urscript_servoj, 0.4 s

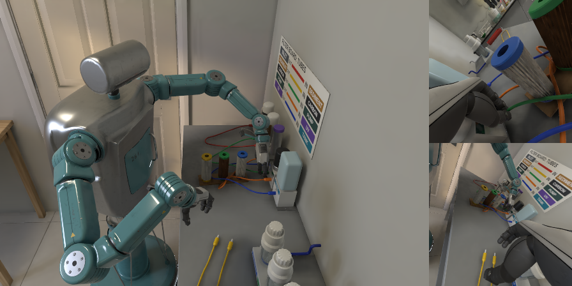R joints 51 50 -28 122 84 -87 -11, 419 -193 186, 0 -1 -100, 42 91 0, 58, tips 15 10 124, 21 83 125, 4 83 125. L joints 95 44 -111 73 128 -41 -66, 576 239 46, 10 4 -99, -32 95 0, 0, tips 18 -37 125, 21 -48 125, 4 -56 127. Torso joints 313. Base. Camera 625 -810 928, -20 79 -58, 96 27 3
servoj([0.8969, 0.8731, -0.4932, 2.1310, 1.4599, -1.5207, -0.1876]) # right
rq_move(100) # right
set_thumb([0.015, 0.010, 0.124]) # right
set_index([0.021, 0.083, 0.125]) # right
set_middle([0.004, 0.083, 0.125]) # right
servoj([1.6560, 0.7741, -1.9422, 1.2747, 2.2361, -0.7146, -1.1442]) # left
rq_move(254) # left
set_thumb([0.018, -0.037, 0.125]) # left
set_index([0.021, -0.048, 0.125]) # left
set_middle([0.004, -0.056, 0.127]) # left
set_torso([0.313])
set_base([0.000, 0.000, 0.0000])

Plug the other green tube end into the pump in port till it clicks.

servoj([0.9018, 0.8666, -0.4988, 2.1239, 1.4561, -1.5231, -0.1880]) # right
servoj([1.6441, 0.7568, -1.9165, 1.2054, 2.2507, -0.7329, -1.1829]) # left
rq_move(255) # left
set_thumb([0.019, -0.069, 0.109]) # left
set_index([0.018, -0.028, 0.114]) # left
set_middle([0.005, -0.042, 0.120]) # left
